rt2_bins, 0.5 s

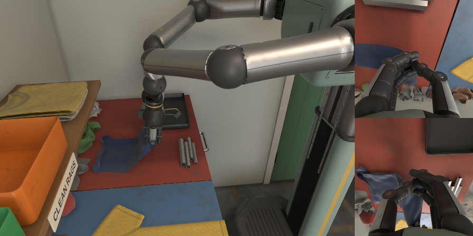R 627 -156 902, 9 0 -100, -100 -2 -9, 0, tips 0 2 140, 23 0 143, 0 10 148, -23 0 143. L 624 24 917, 10 -1 -99, 2 100 -1, 0, tips 0 4 143, 23 1 143, 0 -12 147, -23 0 143. Base. Camera 577 799 1511, -5 -84 -54, -100 8 -3

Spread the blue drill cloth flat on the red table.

0 149 129 156 128 119 122 255 128 128 128 128 128 128 128 128 128 128 128 128 150 130 158 128 118 128 255 128 128 128 128 128 128 128 128 128 128 128 128 128 128 128
